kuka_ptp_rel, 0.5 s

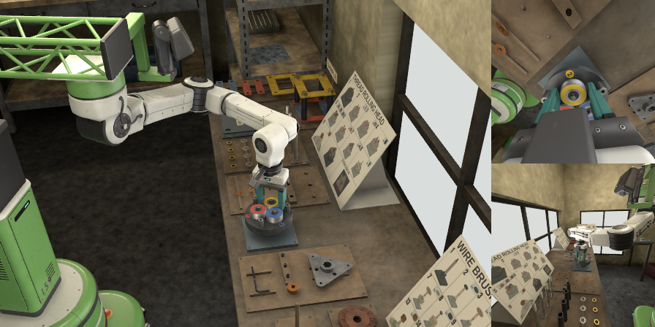R joints -71 76 95 105 -75 -89 -112, 738 117 894, 0 0 -100, 98 -22 0, 54. Torso joints 427. Base. Camera 944 -1155 1962, -17 80 -58, 98 18 -5

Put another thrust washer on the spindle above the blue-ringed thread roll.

PTP_REL {A1 -0.62, A2 2.77, A3 -2.01, A4 1.61, A5 -3.29, A6 -1.50, A7 0.49}
SET_torso({t1 1.3})
